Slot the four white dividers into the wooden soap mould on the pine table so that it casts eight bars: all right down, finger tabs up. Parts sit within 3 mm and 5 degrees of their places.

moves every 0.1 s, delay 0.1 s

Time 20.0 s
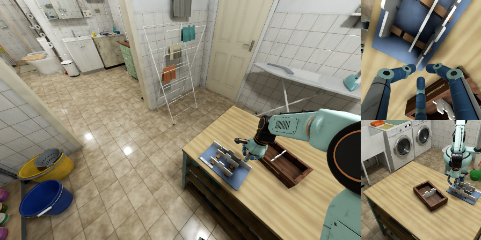C544 R588650334500600500572500569023t500480647i517510647m483510646e566535267

R500516500500500501500
R500521500
R500522501
R500520500
R500517500
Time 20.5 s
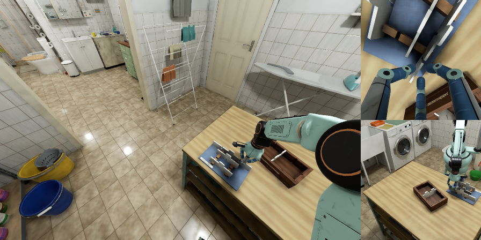C544 R588660334499600500572501569023t500480647i517510647m483510646e568540272

R500510499
R500503500
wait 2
Rt500505500i496497500m504498500
hold
Rt500505500i495497500m504498500
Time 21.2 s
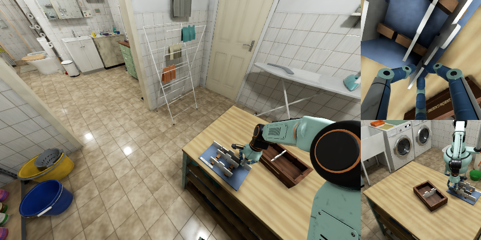C544 R588663334499600500572500569019t500483647i515509647m485509646e569541273

Rt500505500i495497500m504498500
Rt500505500i495497500m504498500
Rt500505500i495497500m504498500
Rt500500499i494497499m504497500
Rt500499499i494496499m500499500
